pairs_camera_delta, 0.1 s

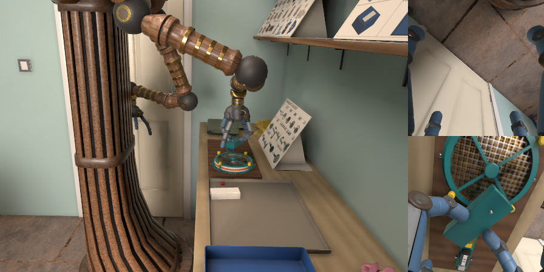R 155 20 1540, -3 95 30, -85 -18 49, 37, tips 0 -28 163, 136 0 165, 0 29 163, -136 0 165. L -454 -23 1991, -2 95 31, -1 31 -95, 195, tips 0 110 179, 110 0 179, 0 -110 179, -110 0 179. Base. Camera 611, 2 -95 -31

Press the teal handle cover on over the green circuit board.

R: position x=-5 y=-14 z=+45 rotation rx=+0.8 ry=-13.2 rz=-4.7 grip=-4 thumb thumb_x=+0 thumb_y=+1 thumb_z=-1 index index_x=+0 index_y=+0 index_z=+0 middle middle_x=+0 middle_y=-2 middle_z=-2 ring ring_x=+0 ring_y=+0 ring_z=+0 | L: position x=+0 y=+0 z=+0 rotation rx=+0.0 ry=+0.0 rz=-0.1 | base forward=+0 left=+0 turn_left=+0.0
